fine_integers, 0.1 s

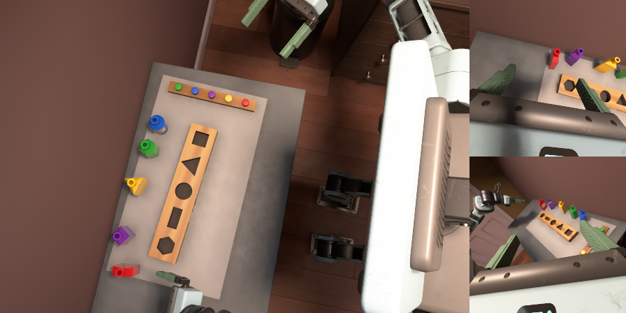R 464 -296 350, 49 79 -37, 76 -60 -27, 110. L 593 290 209, 70 0 -71, -1 -100 0, 110. Base. Camera 453 90 1076, 4 -17 -98, -98 -19 -1
46442,-29613,35043,-20158,-7560,-11521,11000,59306,29021,20864,-29079,148,-11883,11000,0,0,0

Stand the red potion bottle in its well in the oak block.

48912,-28775,33011,-21022,-7159,-11248,11000,59328,29023,20869,-29084,153,-11885,11000,-20,-14,1
